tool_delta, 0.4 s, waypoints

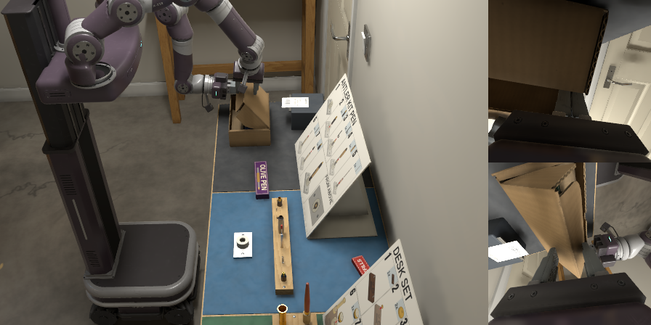R -47 999 1598, -11 90 43, -99 -13 3, 47. L -45 1056 1692, 99 14 -4, 4 -2 100, 6. Base. Camera 1153, -4 63 77, 100 6 0

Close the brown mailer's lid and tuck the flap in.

R501500503500500500499 L499500500500500500518 B500500500
